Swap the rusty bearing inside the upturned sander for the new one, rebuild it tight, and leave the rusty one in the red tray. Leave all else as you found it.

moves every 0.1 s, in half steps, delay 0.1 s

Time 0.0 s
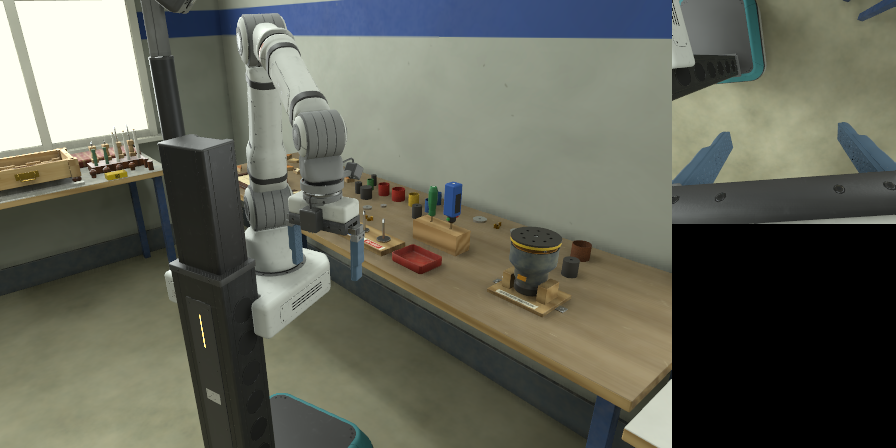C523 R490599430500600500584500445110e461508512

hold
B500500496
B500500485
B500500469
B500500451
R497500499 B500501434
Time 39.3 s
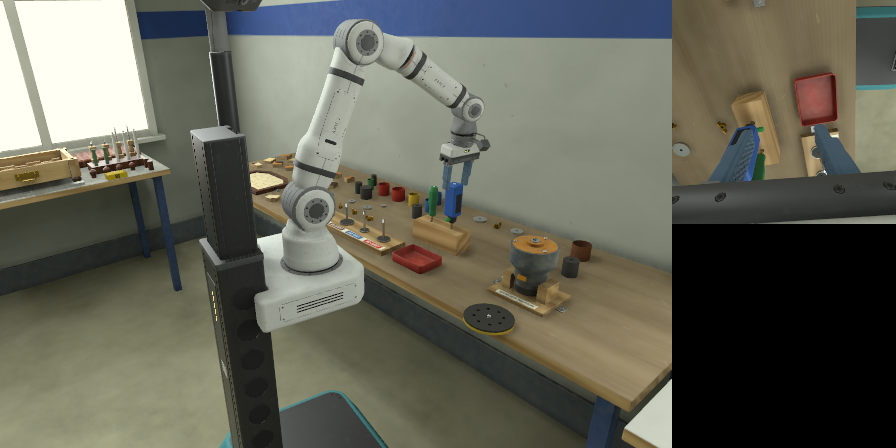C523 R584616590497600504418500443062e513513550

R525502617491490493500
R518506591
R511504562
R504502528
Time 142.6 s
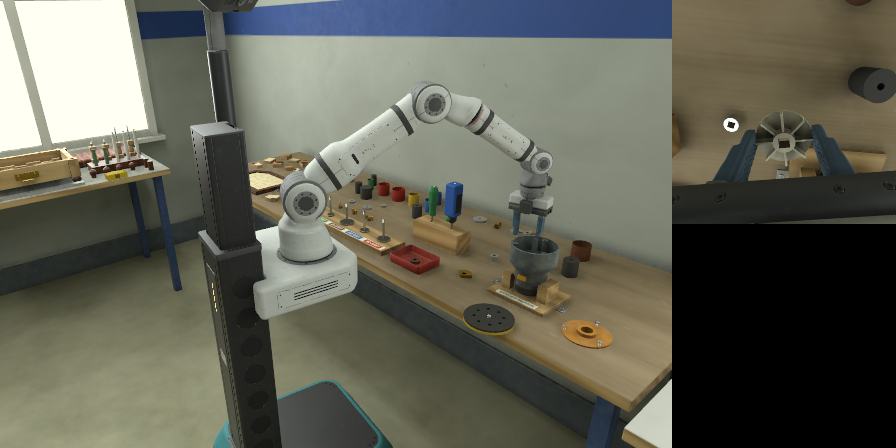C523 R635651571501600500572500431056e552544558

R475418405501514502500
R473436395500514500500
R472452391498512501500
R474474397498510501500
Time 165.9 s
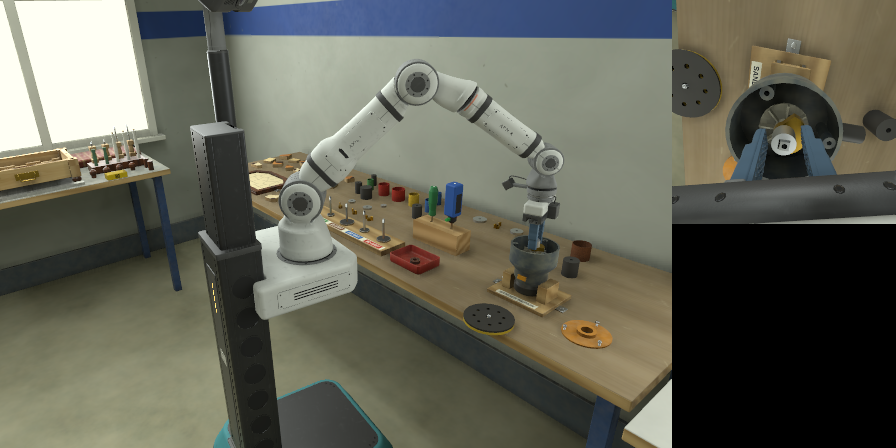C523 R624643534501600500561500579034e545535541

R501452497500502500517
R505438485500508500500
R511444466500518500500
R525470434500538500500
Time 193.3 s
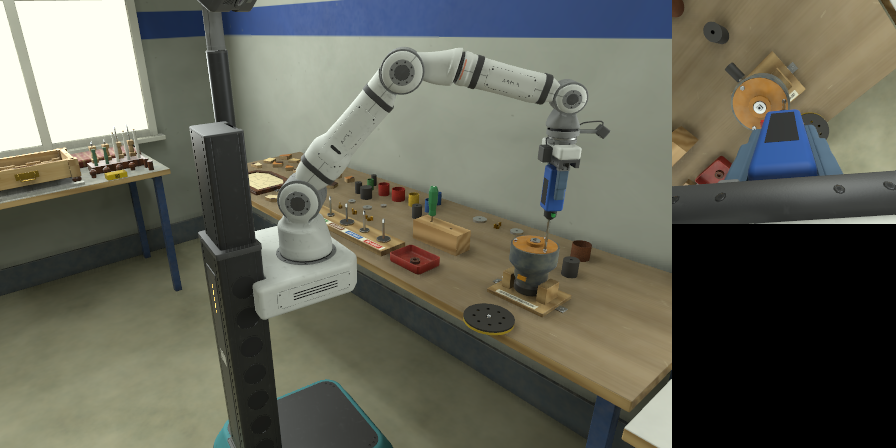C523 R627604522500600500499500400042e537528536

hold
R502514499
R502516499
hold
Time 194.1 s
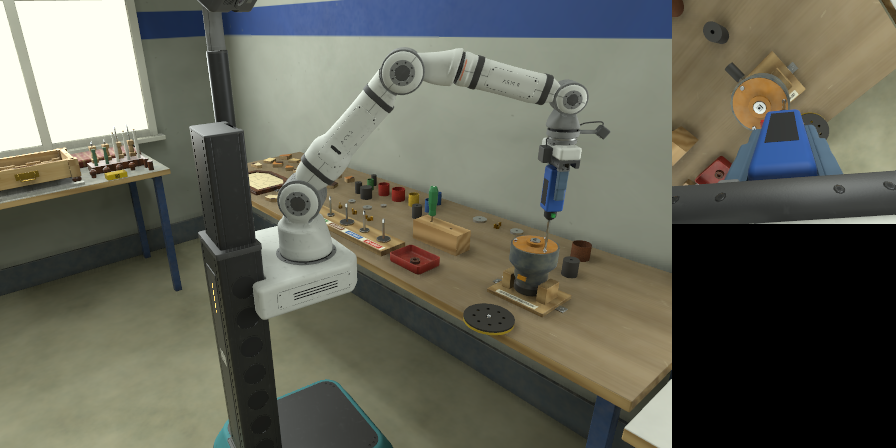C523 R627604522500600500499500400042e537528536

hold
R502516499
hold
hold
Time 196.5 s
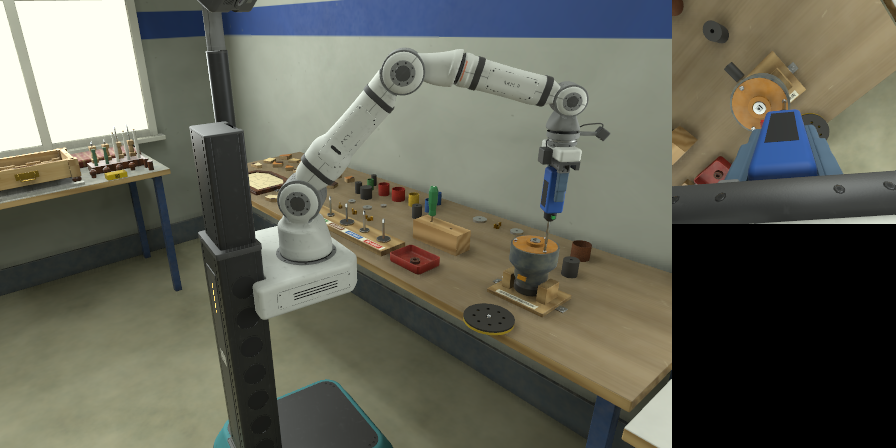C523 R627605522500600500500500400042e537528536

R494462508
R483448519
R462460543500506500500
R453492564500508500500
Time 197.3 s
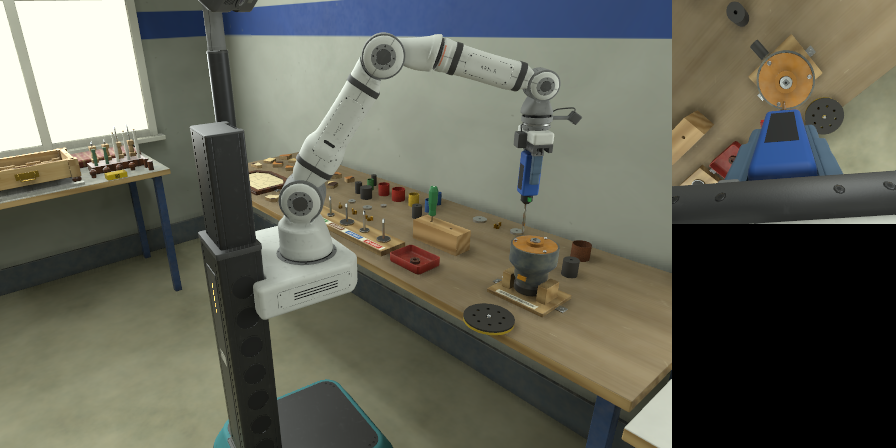C523 R615599538501600500498500400042e524519544

R499534503
R498526501
R500514500
R502516499
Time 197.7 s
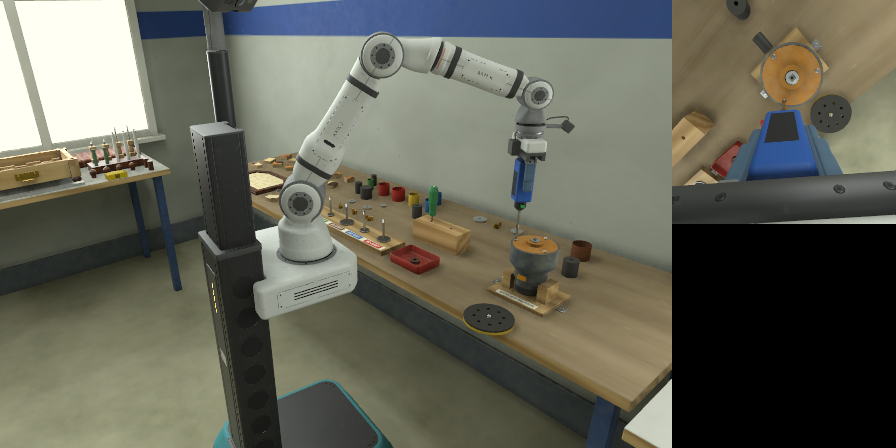C523 R614604539501600500498500400042e525519544

hold
hold
hold
hold
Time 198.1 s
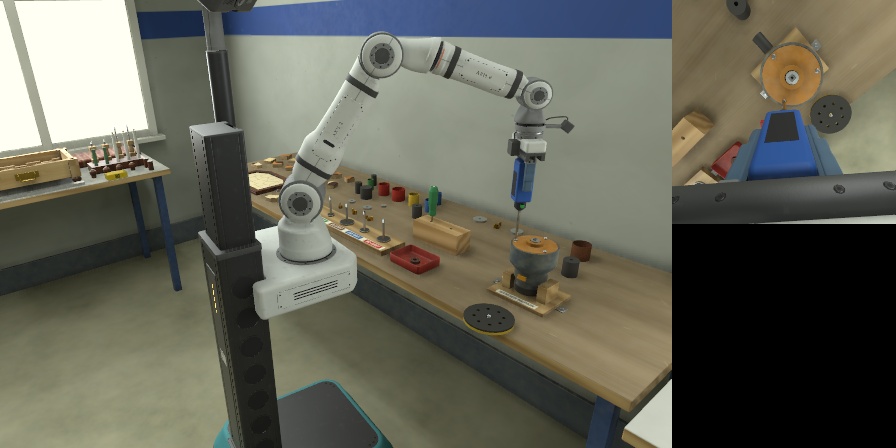C523 R614604539500600500498500400042e525519544

R502516499
hold
R502518499
hold
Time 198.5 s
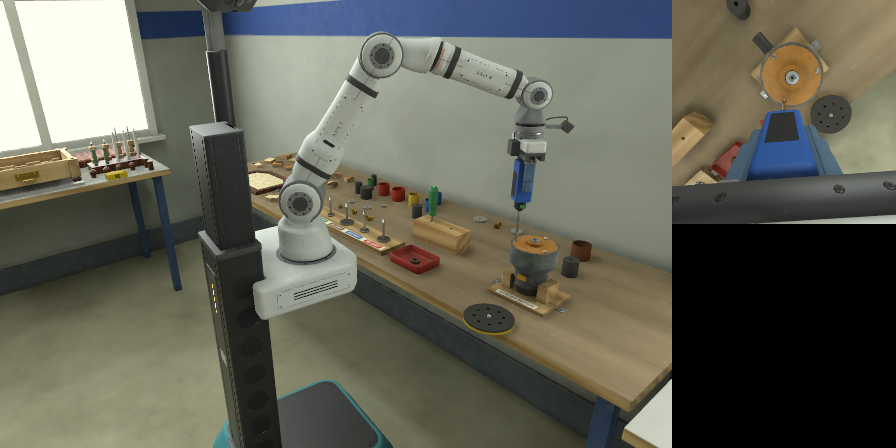C523 R614604539500600500498500400042e525519544

hold
hold
hold
hold
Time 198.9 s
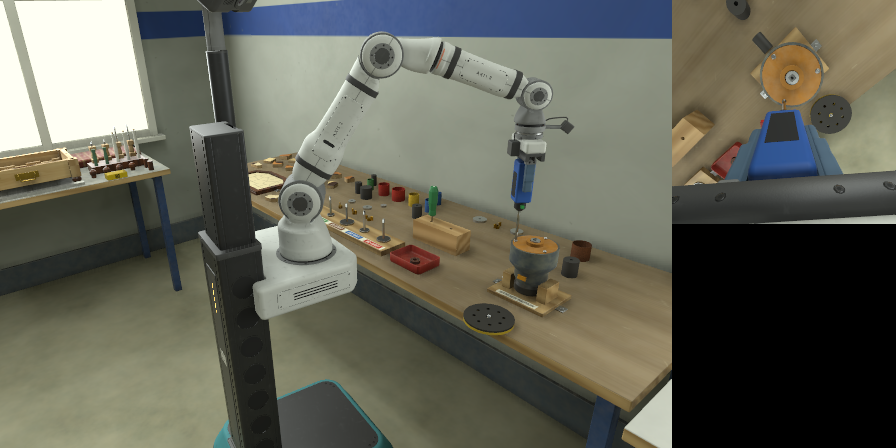C523 R614604539500600500498500400042e525519544

hold
R502518499
hold
hold
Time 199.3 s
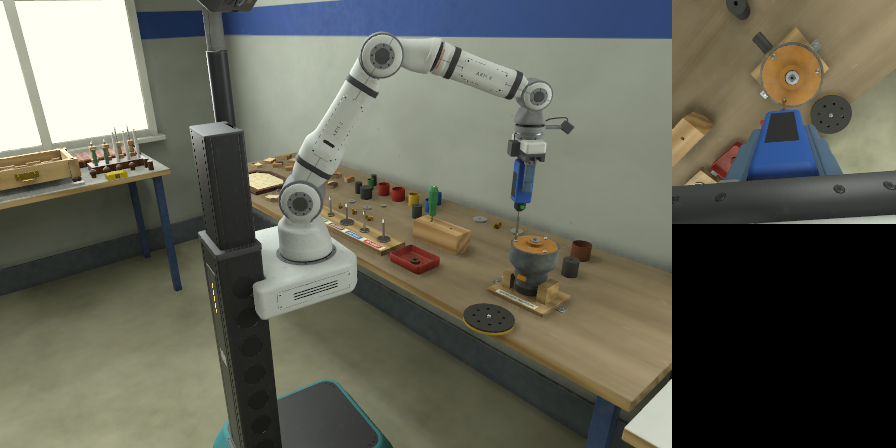C523 R614605539500600500498500400042e525519544

hold
hold
hold
R502518499
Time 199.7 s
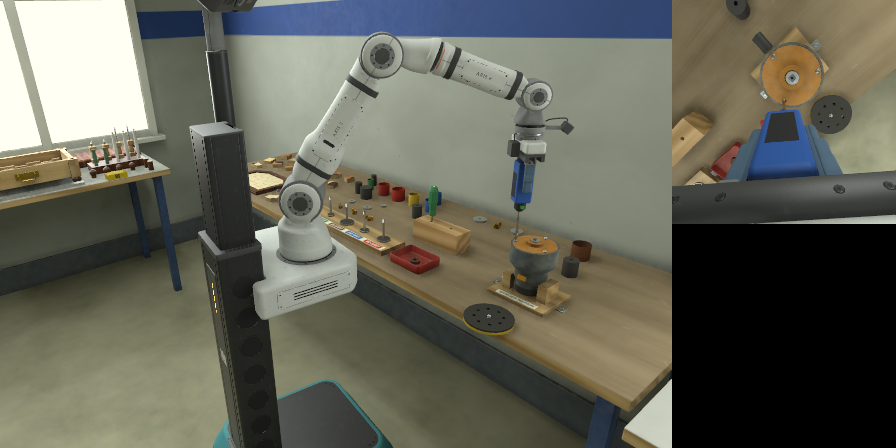C523 R614605539500600500498500400042e525519544

hold
hold
hold
hold
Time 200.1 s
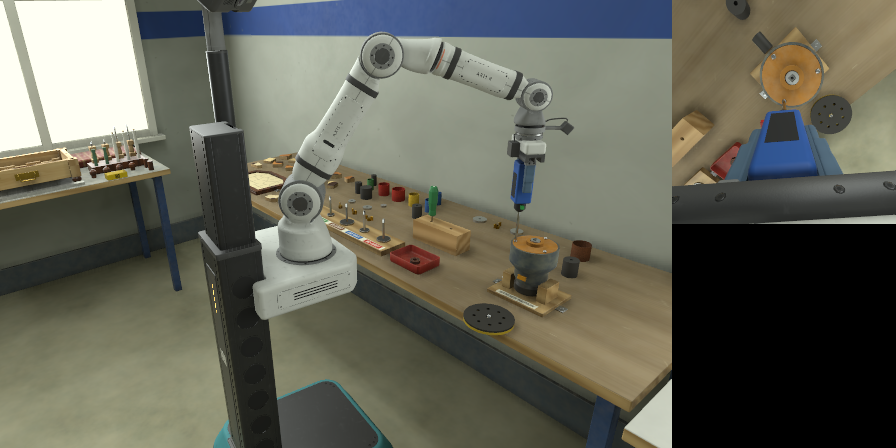C523 R615605539500600500498500400042e525519544

hold
R502516499
hold
hold
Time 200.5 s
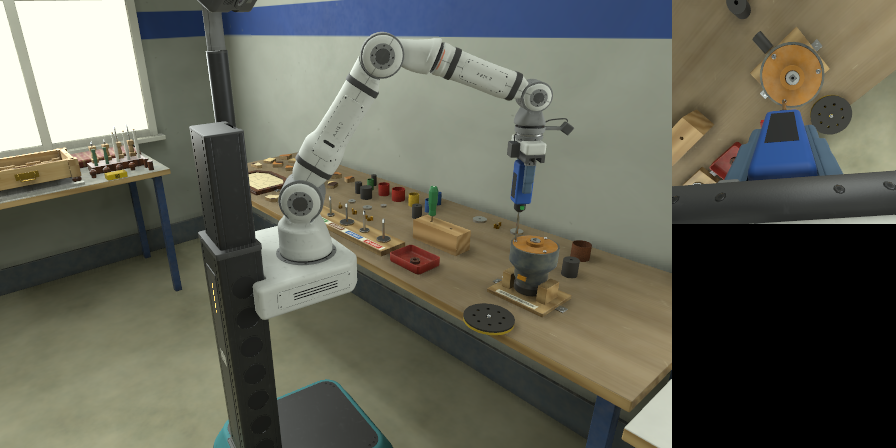C523 R614605539500600500499500400042e525519544

hold
hold
hold
R502494499500498500500
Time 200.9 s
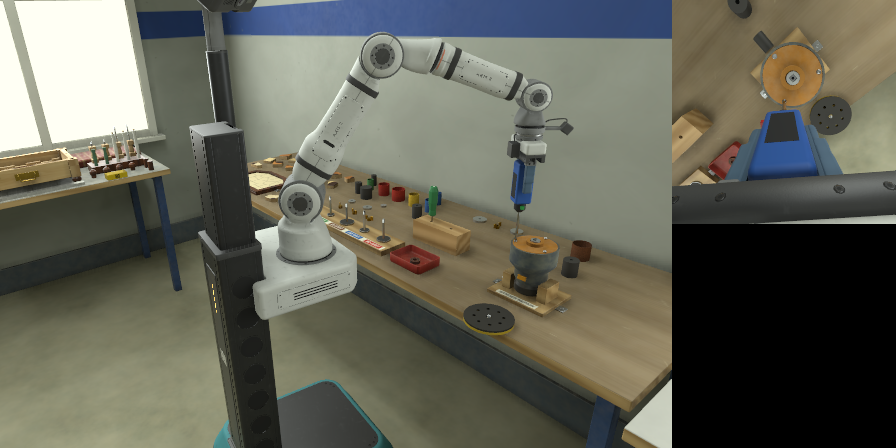C523 R614605539500600500500500400042e525519544

R501472502500494500500
R492444520500506500500
R481432543500526500500
R471448574500548500500
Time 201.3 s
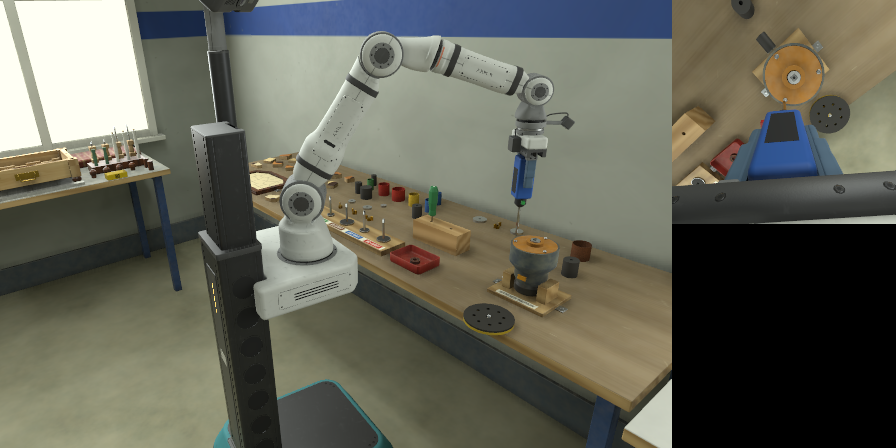C523 R614598542500600500497500400042e522517545

R465470599500564500500
R459480610500570500500
R457480613502572499500
R456482615502570499500
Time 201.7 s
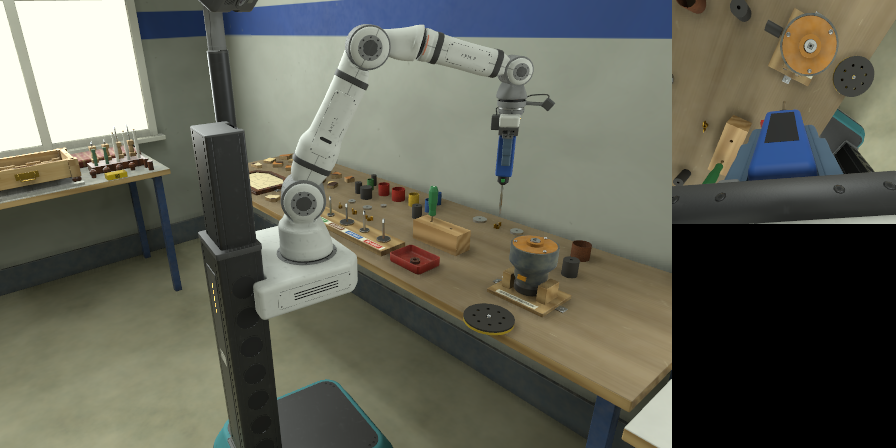C523 R606591563500600499452500412042e514514553

R456484620503562501500
R453488625501544502500
R453494625501524502500
R456506620502510499500
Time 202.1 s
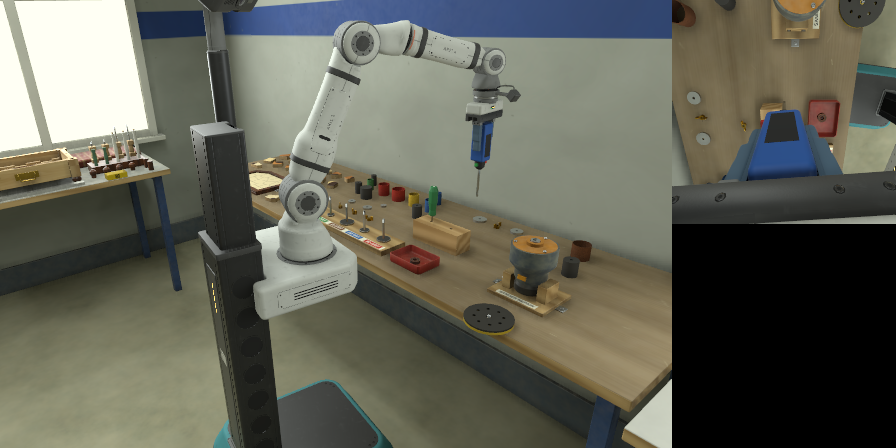C523 R597589589500600499422499437042e510513560

R459524610
R470560583
R484594550
R495616521501500502500
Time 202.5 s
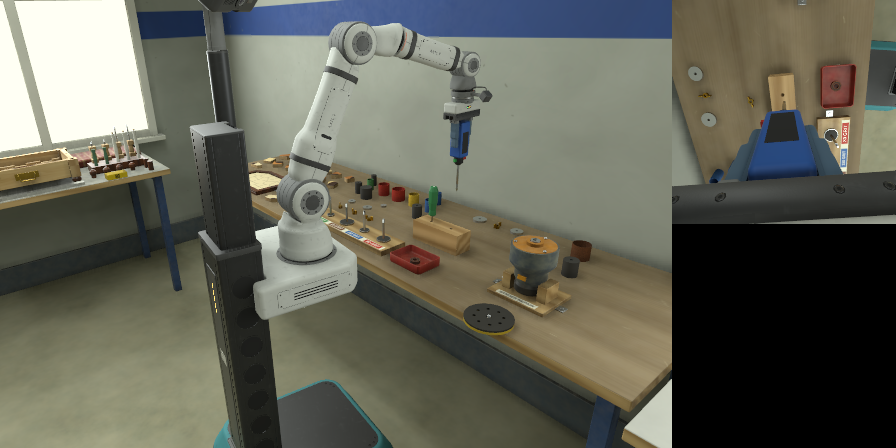C523 R589598610501600500420500439042e511515567

R498616507
R500592500
R501562497
R499528498
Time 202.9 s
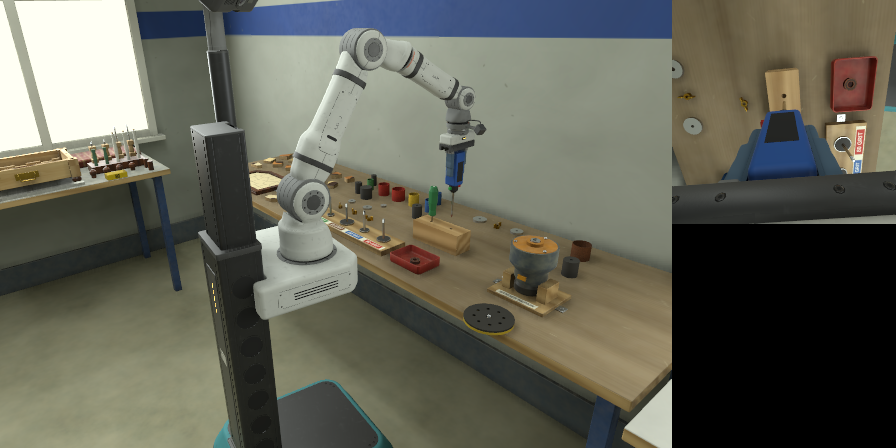C523 R589620612500600500420500439042e517518571

R499508498
hold
hold
R500510500
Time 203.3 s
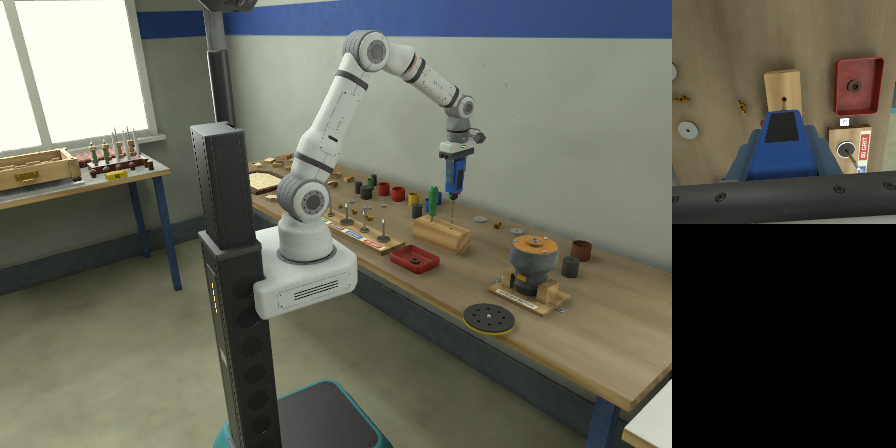C523 R589623611500600500420500439042e517519571

R500522500
R500530500
R500534500
R499550498
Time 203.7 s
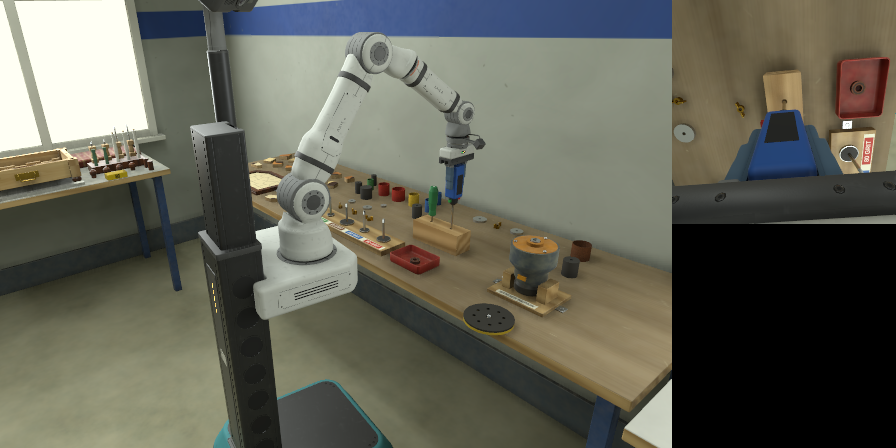C523 R589629611500600500420500439042e520520573

R500564500
R500558500
R500542500
R499520498
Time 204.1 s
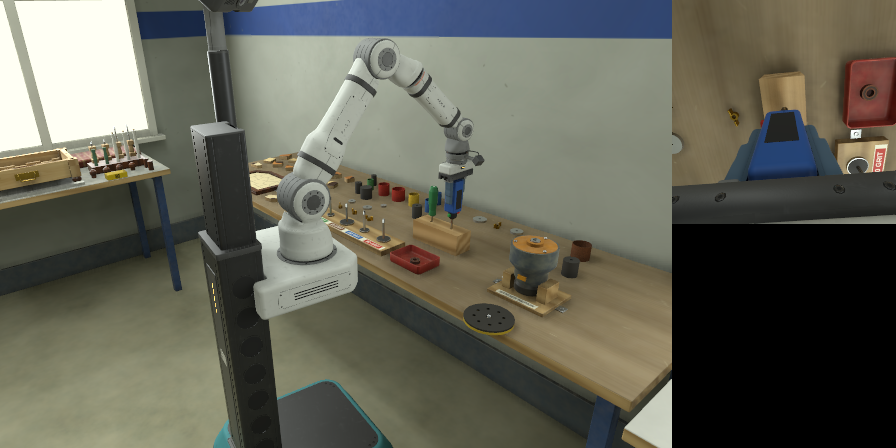C523 R589641611500600500420500439042e525524576

hold
R500498500
hold
hold
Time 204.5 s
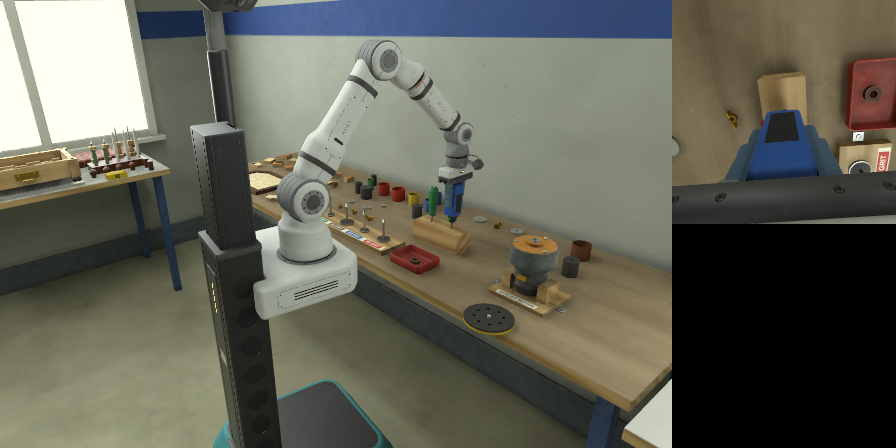C523 R589642611500600500420500439042e525525576

hold
R499498498500500500516
hold
hold
hold
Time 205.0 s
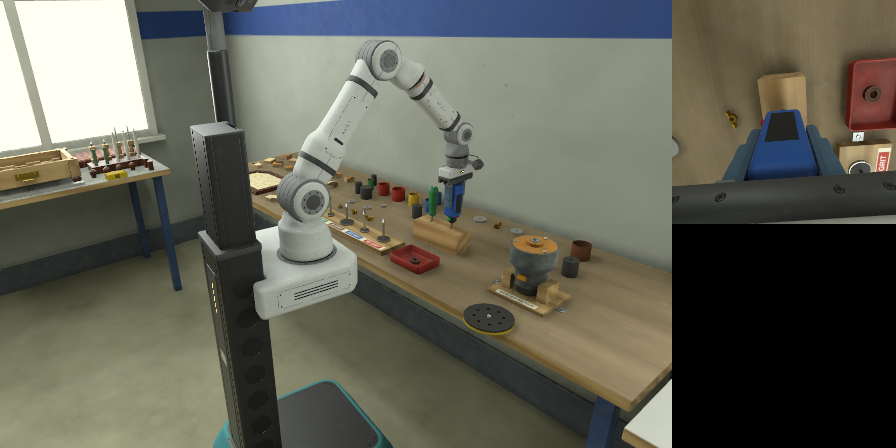C523 R589642611500600500420500439054e525525576

hold
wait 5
R500502500
hold
hold
